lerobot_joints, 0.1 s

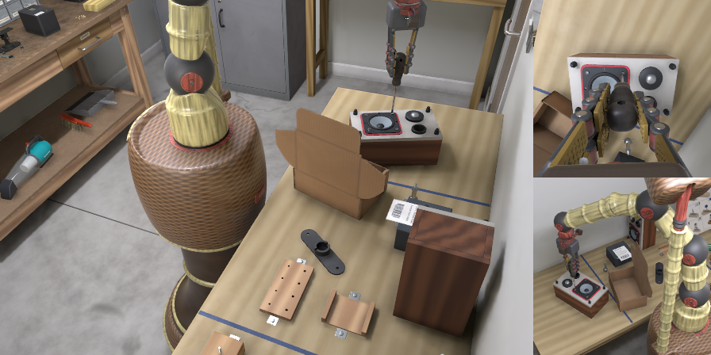R joints -36 10 26 86 0 58 -79, 497 342 271, -1 -1 -100, 90 44 -1, 29. Torso joints 290. Base. Camera 692 -876 935, -35 66 -66, 91 41 -7
{"j1.pos": -36.3, "j2.pos": 9.8, "j3.pos": 26.0, "j4.pos": 86.5, "j5.pos": -0.3, "j6.pos": 57.9, "j7.pos": -79.4, "grip.pos": 22, "t1.pos": 289.8, "forward.pos": 0.0, "left.pos": 0.0, "turn_left.pos": 0.0}

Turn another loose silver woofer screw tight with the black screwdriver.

{"j1.pos": -36.3, "j2.pos": 10.1, "j3.pos": 26.1, "j4.pos": 86.3, "j5.pos": -0.2, "j6.pos": 57.8, "j7.pos": -97.3, "grip.pos": 16, "t1.pos": 289.8, "forward.pos": 0.0, "left.pos": -0.1, "turn_left.pos": 0.0}
